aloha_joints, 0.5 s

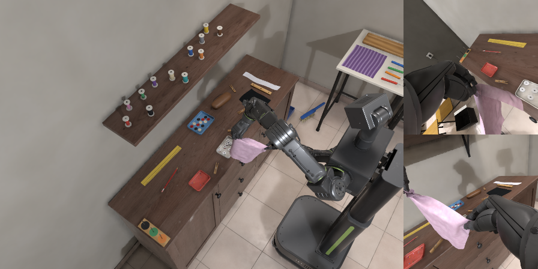R joints 1 -1 -54 123 -52 -78 116, 431 51 418, 69 54 -47, 62 -78 2, 0, tips 12 35 105, 19 41 105, 4 39 106, -9 36 47, -18 35 43. L joints 132 4 -144 87 111 -76 129, 558 134 523, 0 -1 -100, -33 -94 1, 0, tips 14 -38 102, 20 -48 104, 5 -45 103, -9 -36 47, -18 -35 43. Torso joints 770. Base. Camera 82 909 1903, 38 -41 -83, -80 -60 -7
[2.300, 0.066, -2.517, 1.526, 1.946, -1.332, 2.245, 0.00, 0.014, -0.038, 0.102, 0.020, -0.048, 0.104, 0.005, -0.045, 0.103, -0.009, -0.036, 0.047, -0.018, -0.035, 0.043, 0.023, -0.017, -0.949, 2.147, -0.914, -1.360, 2.029, 0.00, 0.012, 0.035, 0.105, 0.019, 0.041, 0.105, 0.004, 0.039, 0.106, -0.009, 0.036, 0.047, -0.018, 0.035, 0.043, 0.770, 0.000, 0.000, 0.000]

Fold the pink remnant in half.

[2.303, 0.078, -2.527, 1.539, 1.937, -1.325, 2.244, 0.00, 0.014, -0.045, 0.099, 0.019, -0.042, 0.102, 0.005, -0.043, 0.102, -0.009, -0.036, 0.047, -0.018, -0.035, 0.043, 0.020, -0.022, -0.945, 2.180, -0.888, -1.403, 1.984, 0.00, 0.015, 0.054, 0.099, 0.018, 0.033, 0.102, 0.004, 0.031, 0.102, -0.009, 0.036, 0.047, -0.018, 0.035, 0.043, 0.770, 0.000, 0.000, 0.000]
